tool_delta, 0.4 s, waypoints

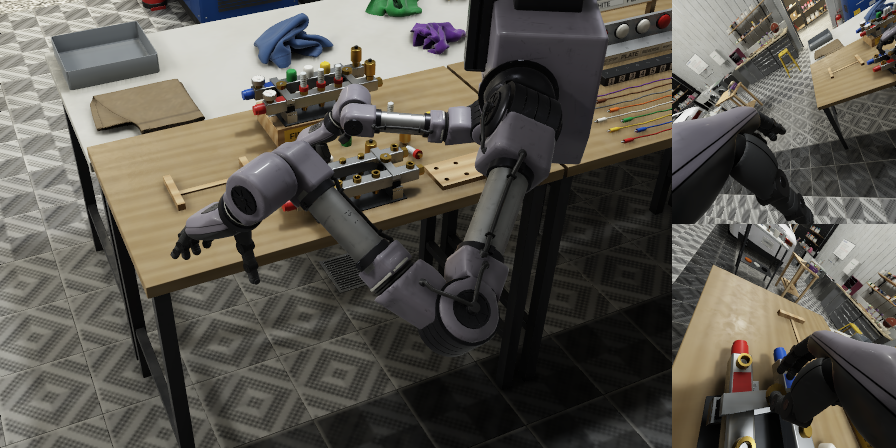R -69 1234 1804, -1 100 0, -99 -1 16, 29, tips 18 30 121, 23 75 126, 5 74 125, -11 40 66, -27 38 59. L -174 877 1040, 0 100 0, 76 0 -65, 96, tips 15 12 123, 26 -105 124, 5 -106 125, -16 -106 122, -40 -102 103. Base. Camera 1335, 0 61 79, 100 1 0

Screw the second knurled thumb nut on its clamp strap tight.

R499492508501500416489t497502504i499488499m500490500r500500499l500500500 L501501500500500500500t500500500 B500500500
